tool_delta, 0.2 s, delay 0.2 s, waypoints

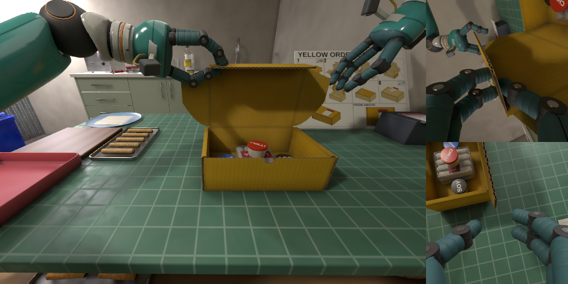R 297 38 387, -50 86 13, 17 -4 98, 34, tips 0 -26 145, 12 25 147, -12 25 147. L 7 4 353, 95 21 24, -28 89 36, 0, tips 0 8 144, 12 -13 147, -12 -5 145. Base. Head 0 26. Camera 220, 0 43 90, 100 0 0

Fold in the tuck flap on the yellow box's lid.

R500500500500500500501t500500500i500500500m500500500 L502507503499501510507t500503499i500495499m500496501 B500500500 E501500
